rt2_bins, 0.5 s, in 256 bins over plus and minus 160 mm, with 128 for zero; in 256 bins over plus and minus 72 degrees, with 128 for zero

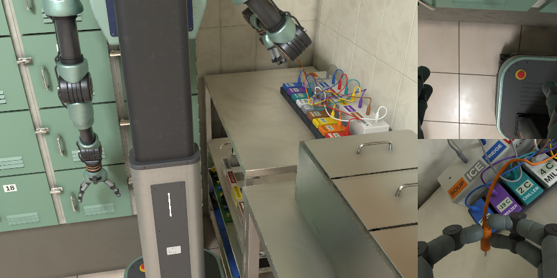R 377 -542 1054, -7 -58 -81, -77 55 -32, 4, tips 0 -13 129, 12 8 131, -12 8 131. L 216 263 607, 15 3 -99, 0 -100 -3, 126, tips 0 75 145, 12 -74 147, -12 -74 147. Base. Camera -1239 37 1641, 86 -13 -49, -17 -99 -3

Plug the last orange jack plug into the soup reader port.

0 144 24 135 84 158 155 255 128 128 128 128 128 128 128 128 128 128 128 128 128 128 128 0 128 128 128 128 128 128 128 128 128 128 128 128
